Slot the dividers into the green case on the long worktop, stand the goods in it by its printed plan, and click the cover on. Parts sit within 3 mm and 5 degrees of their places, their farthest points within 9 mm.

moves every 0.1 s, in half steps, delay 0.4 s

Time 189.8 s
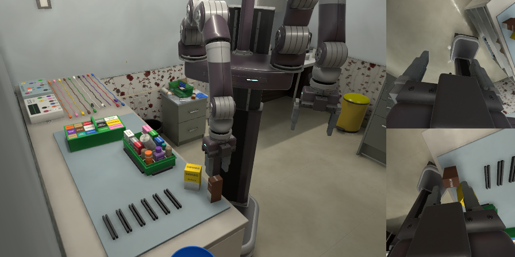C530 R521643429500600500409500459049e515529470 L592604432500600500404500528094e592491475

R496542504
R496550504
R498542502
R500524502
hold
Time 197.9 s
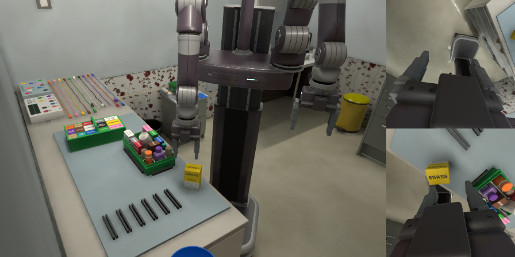C530 R498644449499600501401499515063e499522479 L592604432500600500404500528094e592491474

R500500502
R500502502
R500510502
R500522502
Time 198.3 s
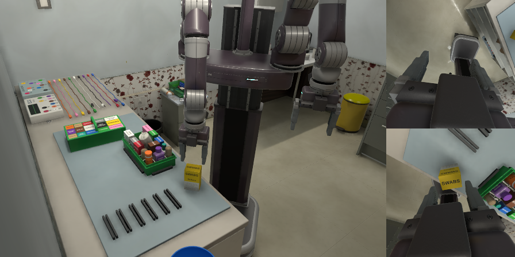C530 R502644446500600500402500522063e503524477 L592604432500600500404500528094e592491474

R500540502
R498550502
R498544502
R500530502
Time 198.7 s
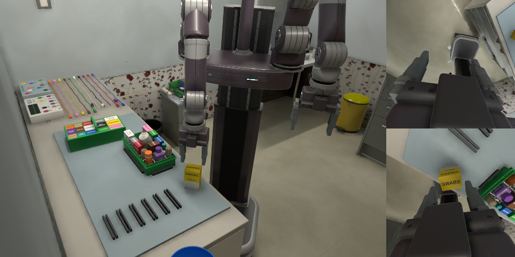C530 R502646446500600500402500522063e503525477 L592604432500600500404500528094e592491474

R500514502
R500504504
hold
hold
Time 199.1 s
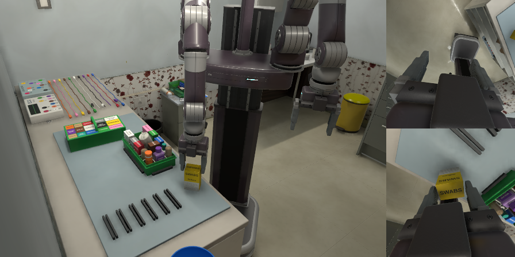C530 R502655446500600500402500522063e503533474 L592604432500600500404500528094e592491474

R500498502500500500497
R500498502500500500496
hold
R500498502500500500497
hold
